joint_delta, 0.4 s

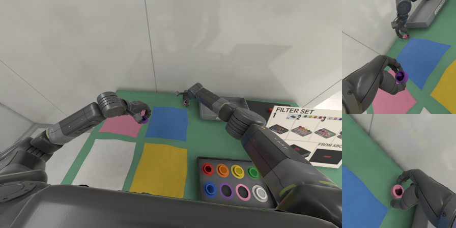R joints 65 4 -77 37 47 -43 31, 664 -41 20, 0 0 -100, 98 21 0, 58, tips 15 10 125, 24 84 126, 7 83 126, -10 40 66, -21 39 60. L joints 33 54 -41 127 45 -74 31, 403 189 143, 0 0 -100, -91 42 0, 35, tips 15 -21 124, 25 -71 126, 5 -71 125, -10 -43 56, -22 -42 51. Torso joints 368. Base. Head 6 52. Camera 69 10 633, 61 6 -79, 10 -99 0

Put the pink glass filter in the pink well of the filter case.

R500505500509498497504501t500500500i500500500m500500500r500500500l500500500 L500498499502498498502485t501486497i499508499m500507498r500500500l501501501 E501500
